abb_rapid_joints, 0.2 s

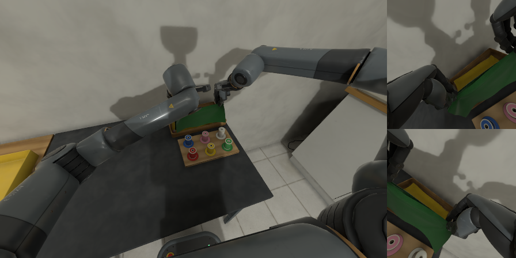R joints 89 83 -92 98 -98 46 -144, 610 -240 154, 0 0 -100, 100 9 0, 0, tips 17 42 122, 24 55 125, 6 52 123, -14 43 57. L joints 62 21 -55 98 28 -99 75, 594 -57 158, 0 1 -100, -100 -8 0, 0, tips 16 -41 122, 24 -48 124, 6 -43 122, -14 -43 56. Torso joints 616. Base. Head -12 48. Camera 127 -16 553, 65 -14 -74, -21 -98 0
T_ROB_R: MoveAbsJ [88.7,82.9,-91.6,98.2,-97.5,46.0,-143.9], vmax, fine, tool0;
T_ROB_R: g_MoveTo 0.0;
T_ROB_R: Set_thumb [17.1,41.6,121.7];
T_ROB_R: Set_index [24.2,55.2,124.5];
T_ROB_R: Set_middle [5.6,51.8,123.1];
T_ROB_R: Set_ring [-13.5,42.6,56.5];
T_ROB_L: MoveAbsJ [61.7,20.6,-55.0,98.2,28.2,-99.3,74.8], vmax, fine, tool0;
T_ROB_L: g_MoveTo 0.0;
T_ROB_L: Set_thumb [16.4,-41.2,121.9];
T_ROB_L: Set_index [23.6,-48.1,124.2];
T_ROB_L: Set_middle [5.6,-42.6,122.2];
T_ROB_L: Set_ring [-13.5,-42.7,56.5];
Set_torso [615.8];
Set_base [0.0,0.0,0.0];
Set_head [-11.9,48.1];

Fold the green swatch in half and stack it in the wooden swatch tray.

T_ROB_R: MoveAbsJ [88.0,82.4,-91.8,98.2,-98.5,45.3,-143.0], vmax, fine, tool0;
T_ROB_R: Set_thumb [20.6,66.9,109.3];
T_ROB_R: Set_index [23.3,38.9,117.4];
T_ROB_R: Set_middle [5.6,40.4,116.8];
T_ROB_R: Set_ring [-13.4,42.7,56.5];
T_ROB_L: MoveAbsJ [60.9,20.6,-55.6,98.1,27.5,-98.6,75.0], vmax, fine, tool0;
T_ROB_L: Set_thumb [21.0,-67.1,108.6];
T_ROB_L: Set_index [22.7,-31.7,116.5];
T_ROB_L: Set_middle [5.6,-32.6,115.6];
T_ROB_L: Set_ring [-13.4,-42.7,56.6];
Set_head [-11.8,48.1];
